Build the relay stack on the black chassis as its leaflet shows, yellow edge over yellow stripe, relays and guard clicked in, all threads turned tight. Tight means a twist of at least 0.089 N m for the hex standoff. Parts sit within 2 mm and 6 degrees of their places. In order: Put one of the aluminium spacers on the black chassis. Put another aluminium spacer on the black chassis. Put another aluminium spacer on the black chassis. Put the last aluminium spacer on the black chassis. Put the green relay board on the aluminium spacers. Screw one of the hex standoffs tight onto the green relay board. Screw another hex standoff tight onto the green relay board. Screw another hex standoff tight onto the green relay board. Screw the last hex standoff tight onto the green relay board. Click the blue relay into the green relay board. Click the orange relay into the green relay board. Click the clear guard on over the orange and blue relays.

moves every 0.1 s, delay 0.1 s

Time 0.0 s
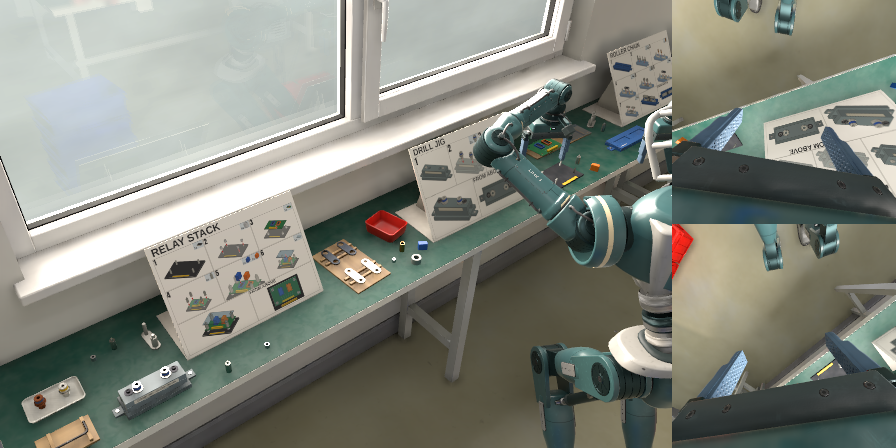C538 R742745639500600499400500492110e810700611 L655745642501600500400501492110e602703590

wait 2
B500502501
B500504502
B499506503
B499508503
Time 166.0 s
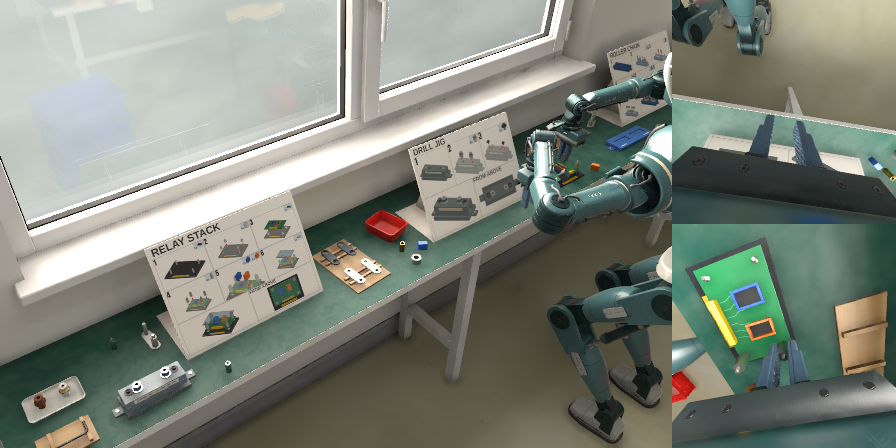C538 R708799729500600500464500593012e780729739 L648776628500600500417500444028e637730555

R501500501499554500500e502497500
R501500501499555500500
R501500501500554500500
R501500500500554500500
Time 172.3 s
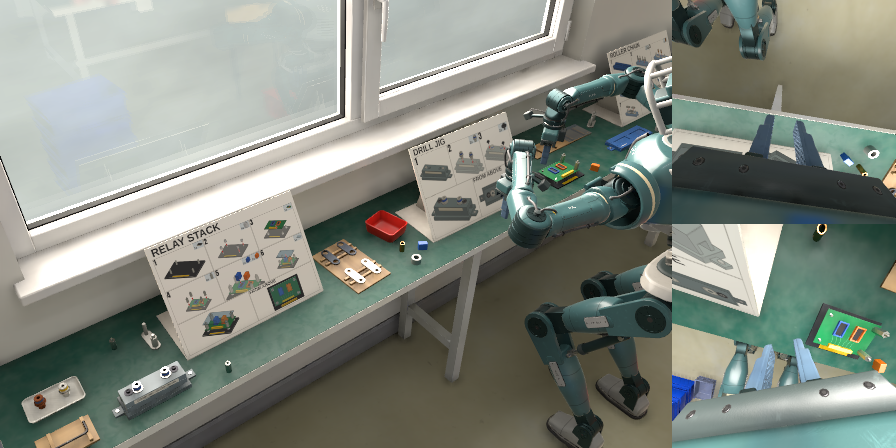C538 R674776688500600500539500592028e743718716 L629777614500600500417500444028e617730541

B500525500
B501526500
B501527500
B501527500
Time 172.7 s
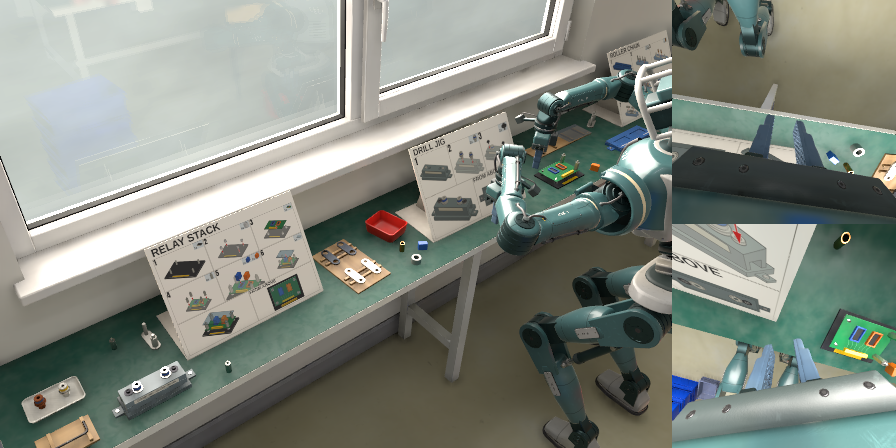C538 R665776681500600500539500592028e734718710 L620776607500600500417500444028e608730534

B500528500
B500529500
B501531499
B501531499
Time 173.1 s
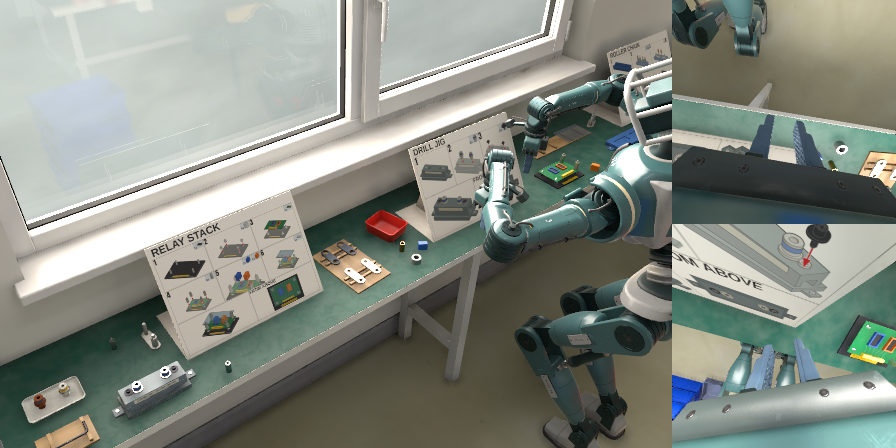C538 R655776674500600500539500592028e724718703 L610776600500600500417500444028e598730527

B501532500
B500533500
B500534500
B501534500
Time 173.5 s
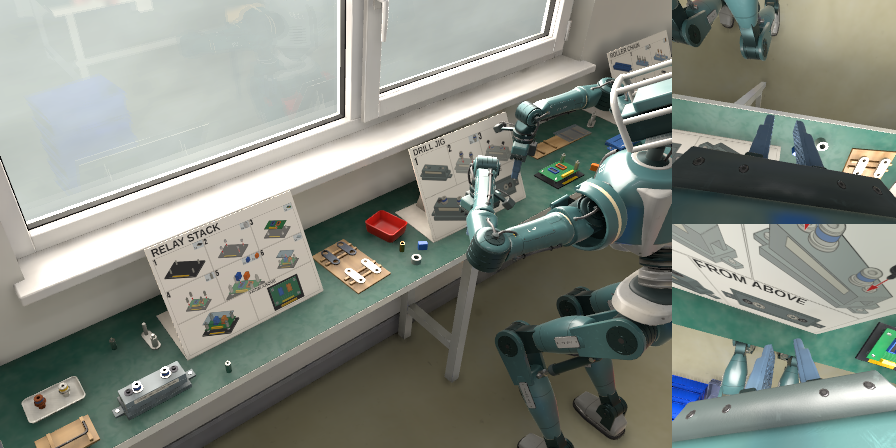C538 R644776666500600500539500592028e713718694 L599777591500600500417500444028e587730518

B501535500
B501536500
B500536500
B500537500
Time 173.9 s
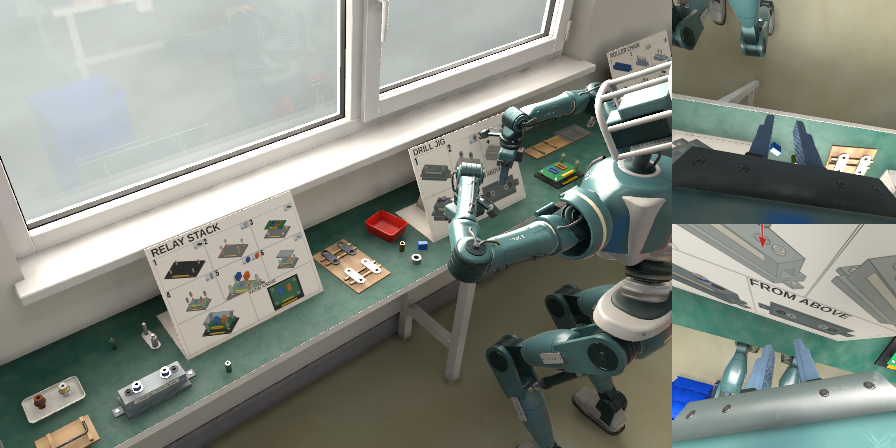C538 R631776657500600500539500592028e700718685 L586777582500600500417500444028e574730509

B501538500
B501538500
B501538500
B501539500
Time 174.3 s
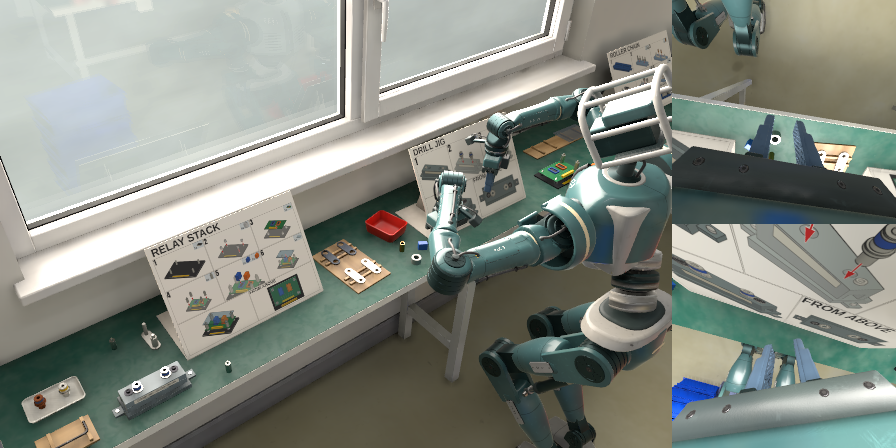C538 R618776647500600500539500592028e687718675 L573777573500600500417500444028e561730500

B501540500
B500541500
B500540500
B501540500
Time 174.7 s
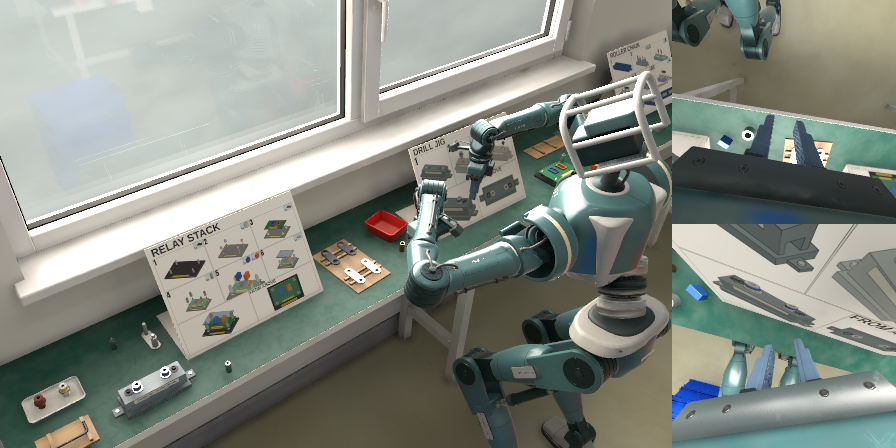C538 R605776636500600500539500592028e674718665 L560777562500600500417500444028e548730489

B501541500
B501542500
B501542500
B501542499
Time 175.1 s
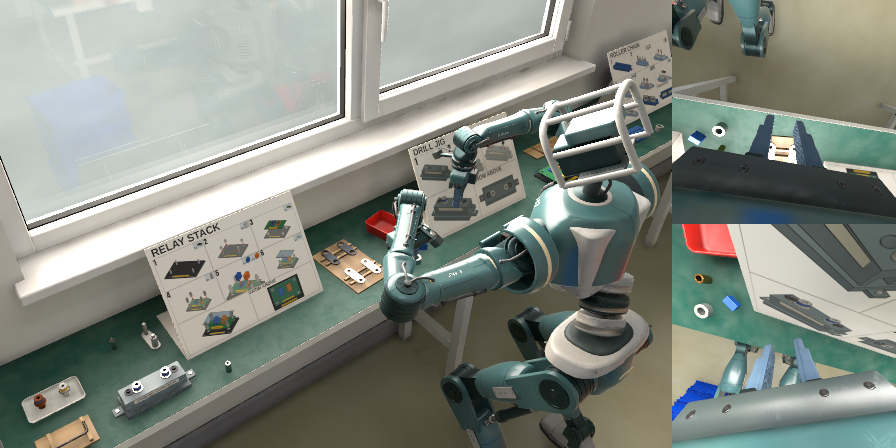C538 R590776626500600500539500592028e659718655 L545776552500600500417500444028e533730479

B501542499
B501542500
B500542500
B500542500
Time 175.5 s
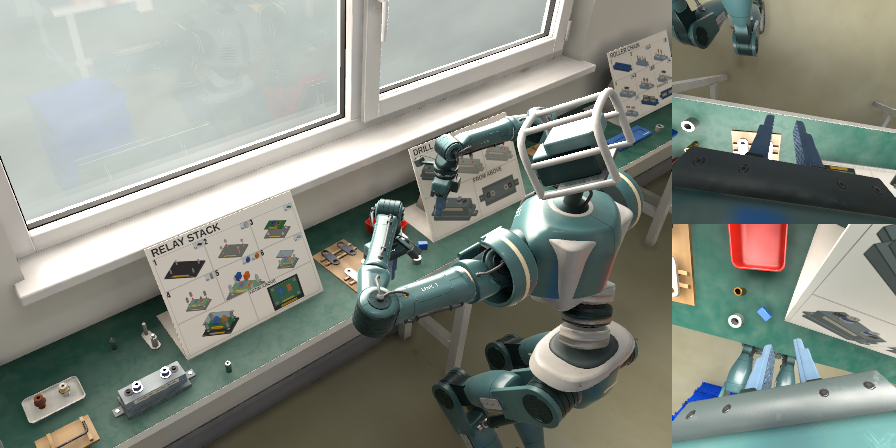C538 R576776615500600500539500592028e645718644 L531777541500600500417500444028e519730468

B501542500
B501542500
B501542500
B501542500
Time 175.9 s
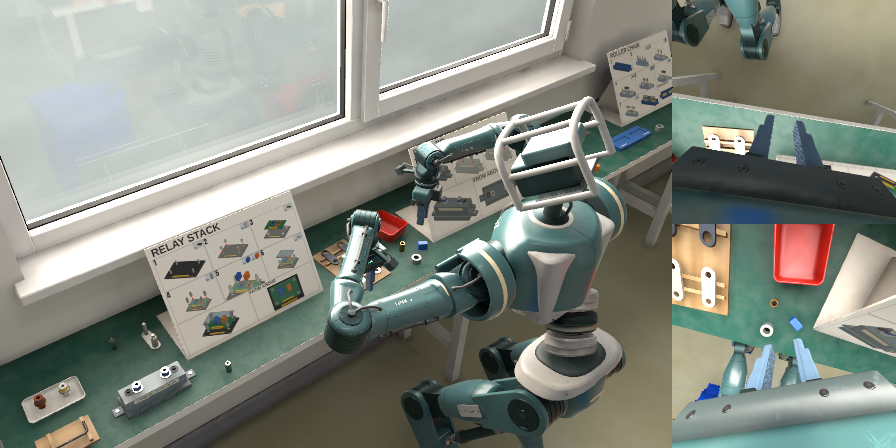C538 R561776605500600500539500592028e630718633 L516776531500600500417500444028e504730458

B501542500
B501542500
B501542500
B500542500
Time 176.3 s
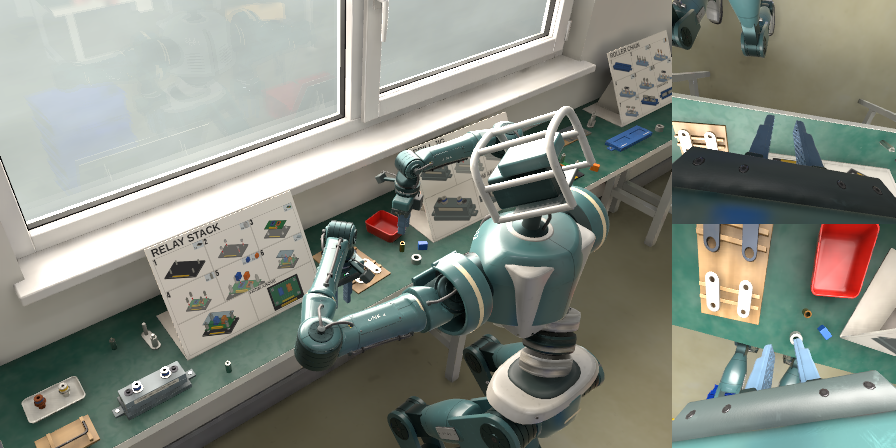C538 R547776594500600500539500592028e616718623 L502776520500600500417500444028e489730447

B500541500
B501540500
B501540500
B501540500
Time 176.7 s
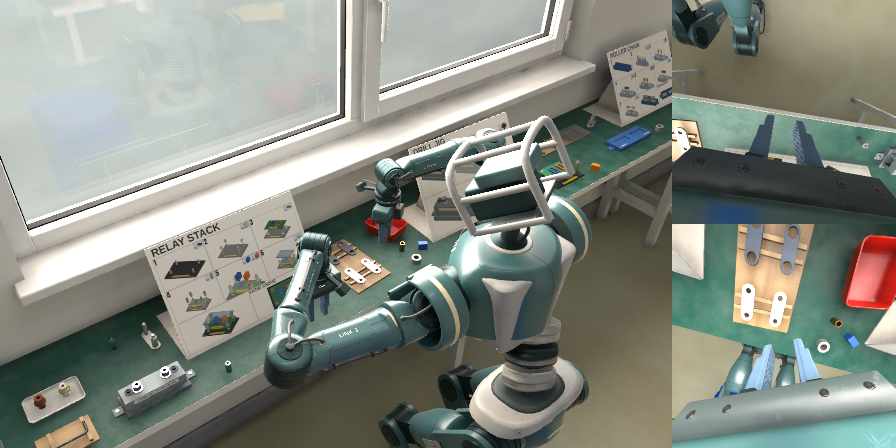C538 R533776584500600500539500592028e602718612 L488777510500600500417500444028e475730437

B501540500
B501539499
B501538499
B500538500
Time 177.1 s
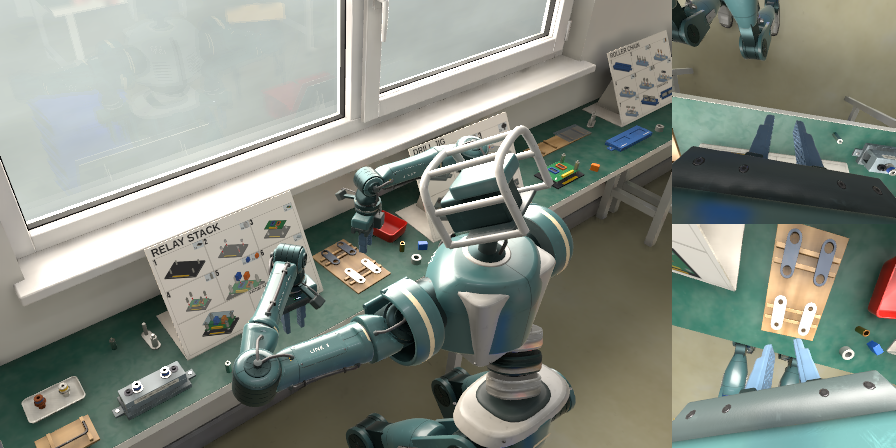C538 R519776574500600500539500592028e588718602 L474777500500600500417500444028e462730427

B500537500
B501537500
B501536500
B501535500
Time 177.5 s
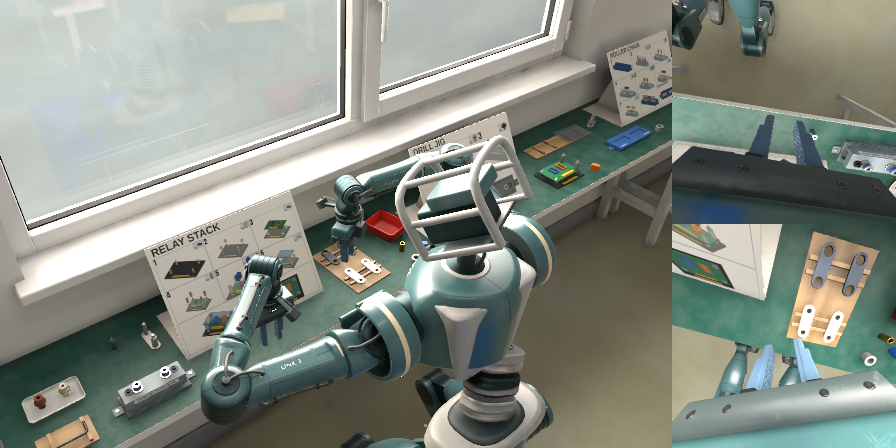C538 R507776564500600500539500592028e576718593 L461777490500600500417500444028e449730418

B500534500
B500534500
B501533500
B501532500
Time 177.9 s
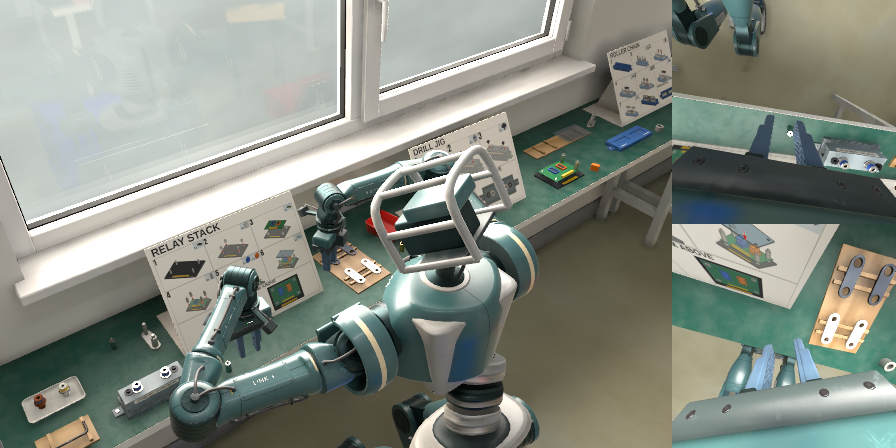C538 R495776556500600500539500592028e564718584 L450776482500600500417500444028e437730409

B501531500
B500531500
B500530500
B500528500
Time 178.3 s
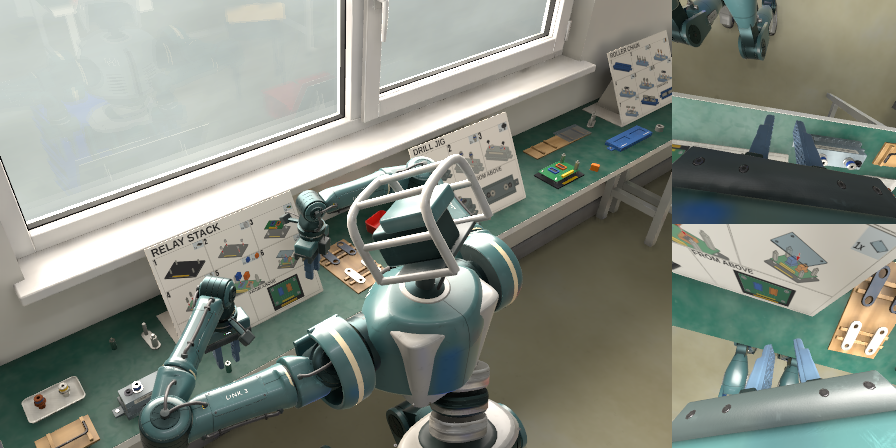C538 R484776548500600500539500592028e553718576 L439777474500600500417500444028e427730401

B501527500
B501527500
B501526500
B500525500
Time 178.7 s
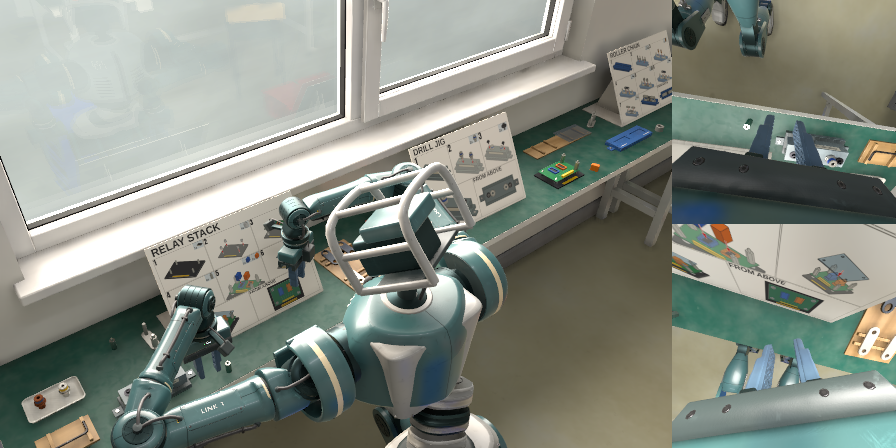C538 R475776541500600500539500592028e544718570 L429777467500600500417500444028e417730394

B500523500
B500523500
B501522500
B501520500
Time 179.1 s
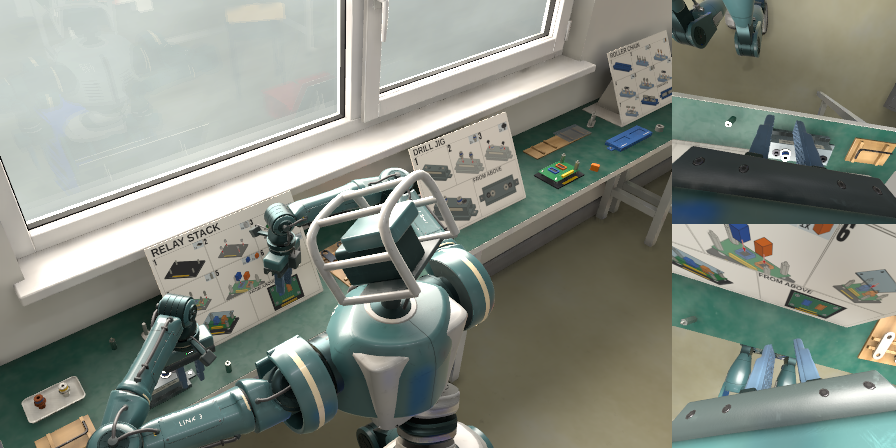C538 R467776535500600500539500592028e536718564 L422777461500600500417500444028e410730388

B500519500
B500518500
B500517499
B501516500
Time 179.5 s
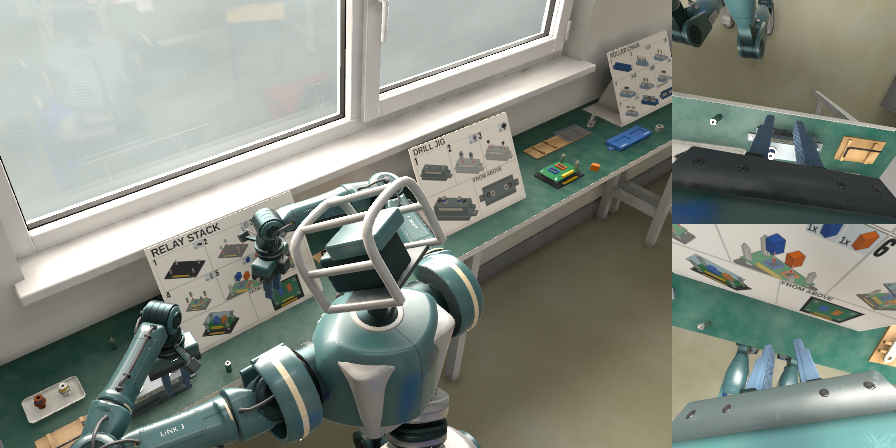C538 R461776531500600500539500592028e530718559 L415777457500600500417500444028e403730384

B500515500
B500513500
B500512500
B501511500
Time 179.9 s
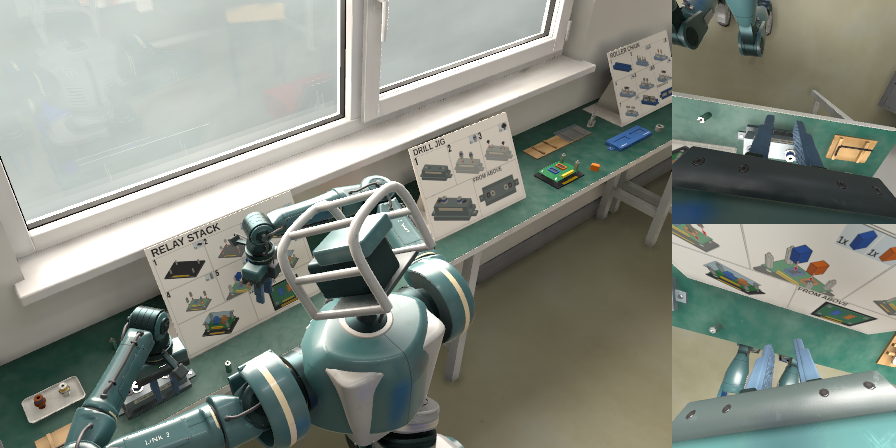C538 R456776527500600500539500592028e525718556 L411776453500600500417500444028e399730380

B500510500
B500508500
B500507500
B500506500
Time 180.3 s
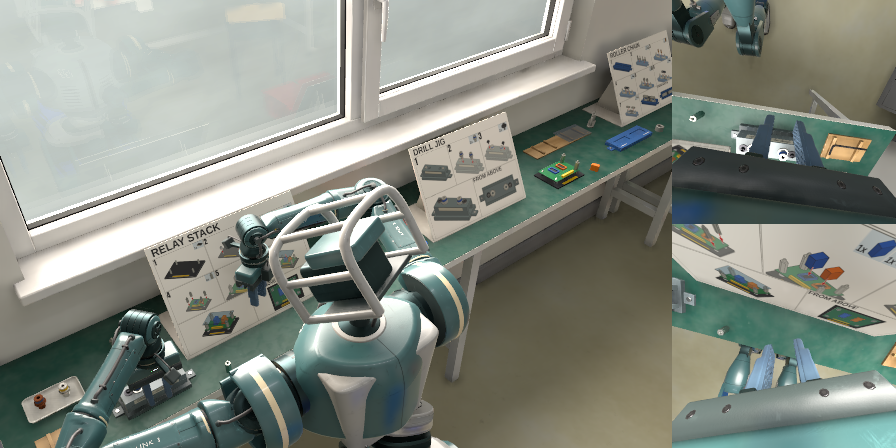C538 R453776525500600500539500592028e522718553 L408776451500600500417500444028e396730378

B500505500
B500503500
hold
B500501500
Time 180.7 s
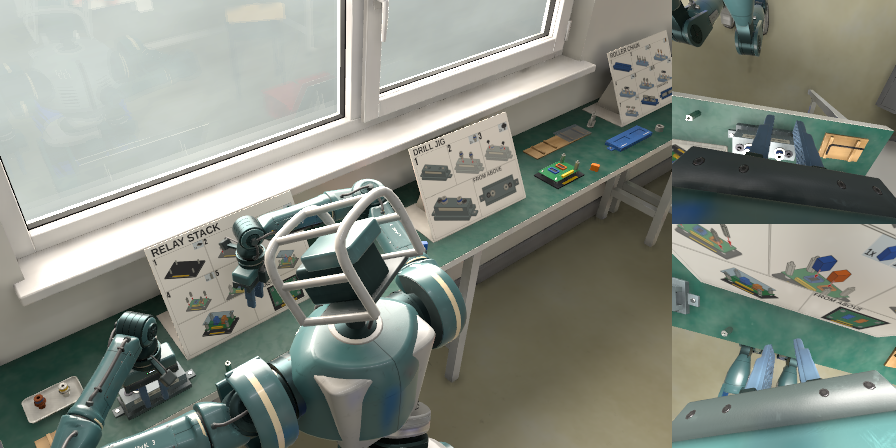C538 R452776524500600500539500592028e521718552 L407777450500600500417500444028e394730377

hold
hold
hold
hold
R498501497500494500500
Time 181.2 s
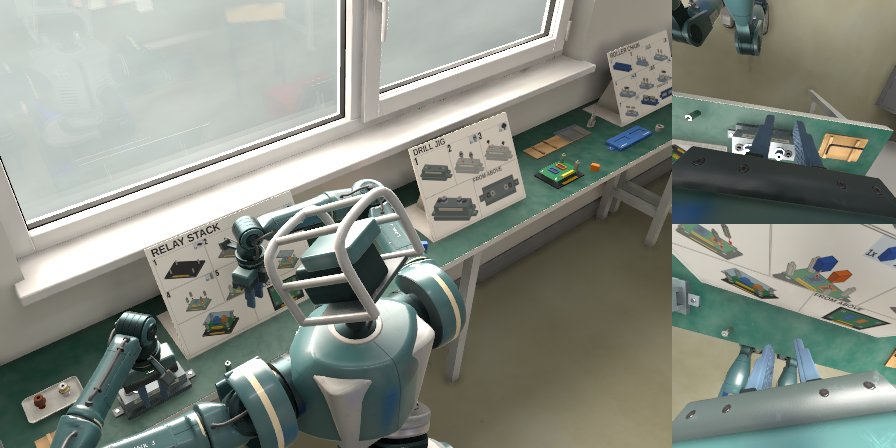C538 R452776524500600500539500592028e521718552 L407776450500600500417500444028e394730377

R496503493500486500500
R493506486500474500500
R490508481500464500500
R488510478501458500500
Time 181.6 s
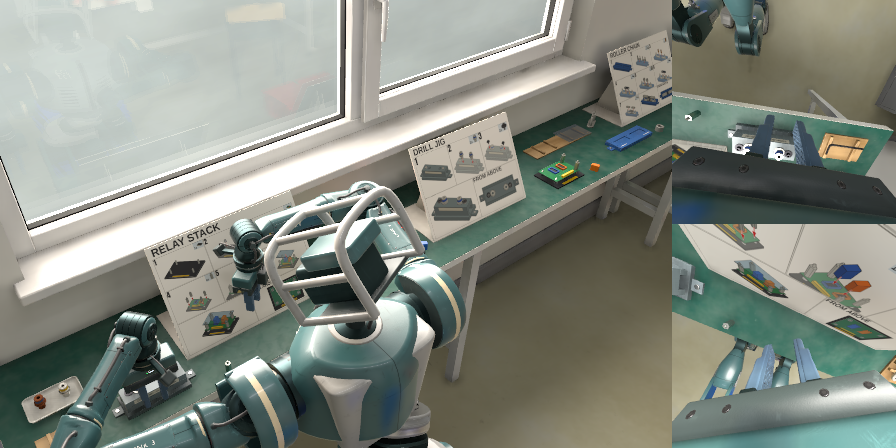C538 R450778520500600500512500599028e517720551 L406776450500600500417500444028e394730377

R488510478501457500500
R488510477500456500500
R488510477500455500500
R488510477500455500500
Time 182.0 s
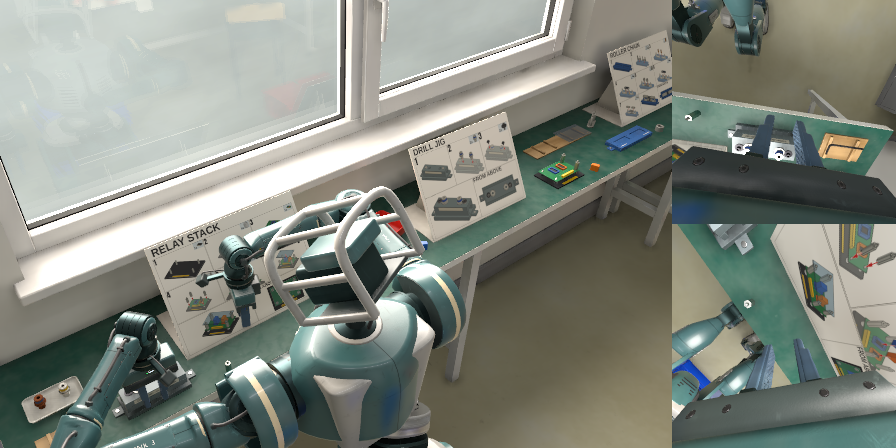C538 R445782510500600500450500587028e508724546 L406776450500600500417500444028e394730377

R488511477500456500500
R488513478500458500500
R489515480500462500500
R492515486500472500500
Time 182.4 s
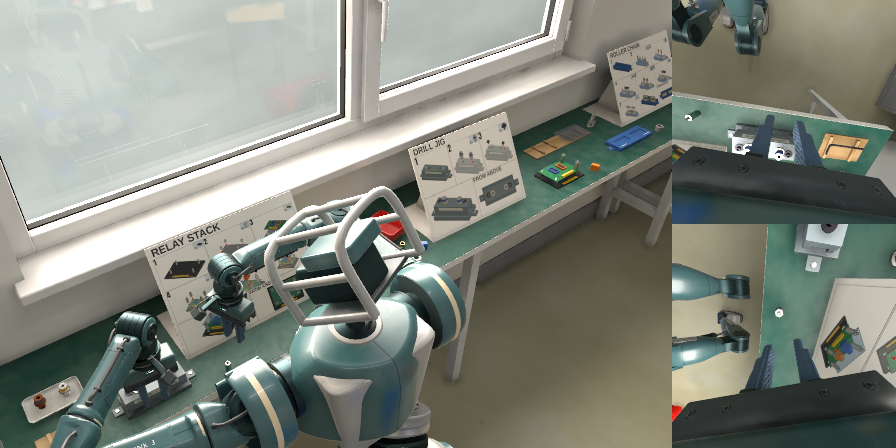C538 R440787501500600500408500540028e501728541 L406777450500600500417500444028e394730377

R496514491500483500500
R498509496500492501500
R499505499
hold
